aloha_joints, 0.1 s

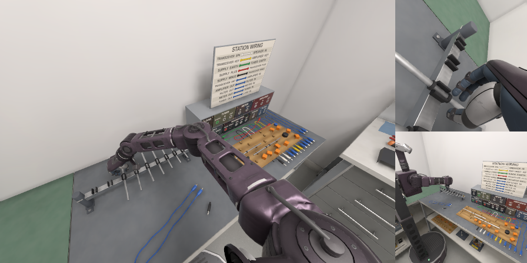R joints 78 8 -100 64 94 -36 -37, 570 111 930, 24 -2 -97, 10 100 0, 18, tips 13 23 105, 20 54 106, 5 55 105, -8 34 51, -18 33 46. Torso joints 736. Base. Head -28 42. Camera 125 -40 1464, 65 -35 -67, -47 -88 0
[1.363, 0.146, -1.743, 1.122, 1.637, -0.633, -0.650, 0.23, 0.013, 0.023, 0.105, 0.020, 0.054, 0.106, 0.005, 0.055, 0.105, -0.008, 0.034, 0.051, -0.018, 0.033, 0.046, 0.736, 0.000, 0.000, 0.000, -0.490, 0.734]

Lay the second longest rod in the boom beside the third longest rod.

[1.366, 0.148, -1.742, 1.125, 1.637, -0.635, -0.648, 0.22, 0.013, 0.024, 0.104, 0.020, 0.054, 0.105, 0.005, 0.054, 0.105, -0.009, 0.034, 0.052, -0.018, 0.033, 0.048, 0.736, 0.000, 0.000, 0.000, -0.487, 0.734]
